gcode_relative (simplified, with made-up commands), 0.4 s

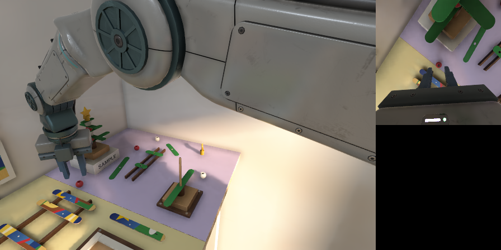R 701 344 55, 14 -1 -99, -11 -99 -1, 30. Camera 167 274 392, 81 -42 -40, -46 -89 1

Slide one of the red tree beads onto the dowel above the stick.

G91 G1 X4.5 Y-1.1 Z-26.2 A0.0 B0.2 C0.0 S30.3
